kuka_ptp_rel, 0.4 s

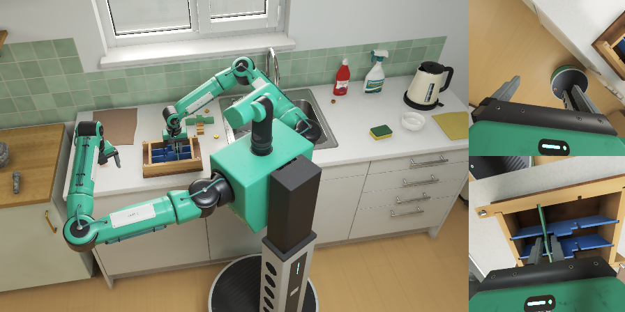R joints 108 4 -118 87 -69 65 104, 568 65 64, 0 0 -100, 50 87 0, 18. L joints 109 78 -87 112 102 -108 37, 465 444 256, 0 0 -100, 0 -100 0, 110. Torso joints 660. Base. Camera -728 727 1408, 57 -44 -70, -63 -78 -2

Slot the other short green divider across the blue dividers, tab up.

R: PTP_REL {A1 2.16, A2 0.89, A3 1.86, A4 -0.06, A5 1.91, A6 2.71, A7 -1.57}
